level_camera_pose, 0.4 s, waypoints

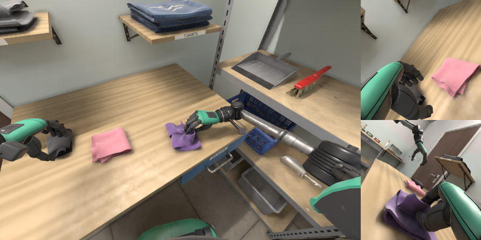R 53 481 363, -65 74 -16, -72 -67 -17, 2, tips 12 42 122, 17 59 126, 4 59 127, -13 49 122, -27 51 110. L -351 353 215, -1 99 15, 5 15 -99, 57, tips 15 -11 124, 21 -83 125, 4 -82 125, -13 -83 122, -28 -86 110. Base. Head -12 42. Camera 1318, 2 74 67, 100 -2 0
R513620341435574484428433483002t500500500i500500500m500500500r500500500l500500500 L412588304499599515505515401057t500500500i500500500m500500500r500500500l500500500 B500500500 E500500

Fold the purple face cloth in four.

R513619341436576485426435482000t503495501i504499498m500500497r500509500l499513501 L412588304499599515505515401056 E499500
